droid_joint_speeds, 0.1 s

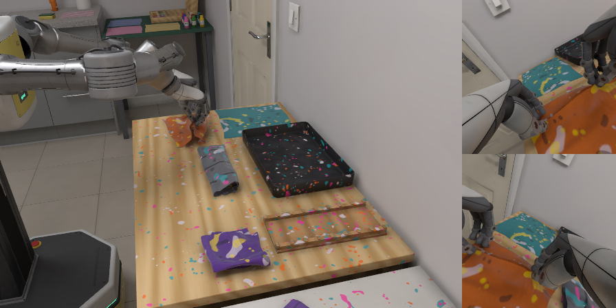R joints 84 50 -81 103 -126 62 -95, 638 -55 871, 2 17 -99, 100 2 3, 0, tips 18 46 133, 25 57 136, 7 59 135, -11 54 131. L joints 54 46 -62 121 32 -81 86, 632 93 857, 3 -17 -99, -100 -2 -3, 11, tips 16 -37 134, 25 -64 135, 6 -64 135, -11 -65 131. Torso joints 635. Base. Camera 528 -1284 1427, 16 86 -49, 98 -20 -4

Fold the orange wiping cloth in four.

[0.03, 0.04, 0.01, 0.02, 0.05, 0.01, -0.03, 1.00, 0.000, 0.000, 0.000, 0.000, 0.000, 0.000, 0.000, 0.000, 0.000, 0.000, 0.000, 0.000, 0.03, -0.03, 0.00, -0.02, 0.01, -0.02, 0.00, 0.85, 0.000, 0.000, 0.000, 0.000, -0.012, -0.001, 0.000, -0.013, 0.000, 0.000, -0.012, 0.000, 0.000, 0.000, 0.000, 0.00]
